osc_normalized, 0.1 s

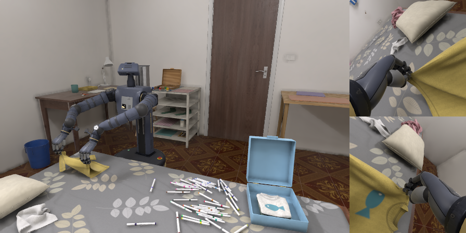R 673 -149 123, 3 0 -100, 100 0 3, 0, tips 17 54 118, 24 54 124, 4 56 125, -12 51 122, -28 53 109. L 676 118 123, 4 0 -100, -100 1 -4, 0, tips 15 -50 120, 23 -57 125, 3 -55 125, -13 -51 122, -28 -53 109. Base. Camera 1508 1233 791, -84 -46 -28, -48 88 0

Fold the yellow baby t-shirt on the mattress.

[0.004, 0.003, 0.057, -0.006, -0.007, -0.002, 1.00, 0.000, 0.000, 0.000, 0.000, 0.000, 0.000, 0.000, 0.000, 0.000, 0.000, 0.000, 0.000, 0.000, 0.000, 0.000, -0.003, 0.001, 0.058, 0.011, -0.014, 0.001, 1.00, 0.000, 0.000, 0.000, 0.000, 0.000, 0.000, 0.000, 0.000, 0.000, 0.000, 0.000, 0.000, 0.000, 0.000, 0.000, 0.000, 0.000, 0.000]
